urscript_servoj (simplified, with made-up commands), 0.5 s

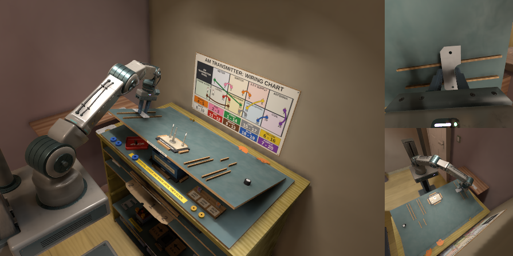R joints -17 63 24 53 -12 83 126, 602 311 975, -32 -1 -95, -95 3 31, 29. Torso joints 593. Base. Camera -61 -739 1700, 59 58 -56, 73 -68 7
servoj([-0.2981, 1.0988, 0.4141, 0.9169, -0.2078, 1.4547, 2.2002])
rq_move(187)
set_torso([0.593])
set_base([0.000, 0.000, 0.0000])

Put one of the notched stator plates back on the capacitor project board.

servoj([-0.2976, 1.1030, 0.4111, 0.9365, -0.2074, 1.4309, 2.2010])
rq_move(200)
set_base([0.000, 0.000, -0.0001])
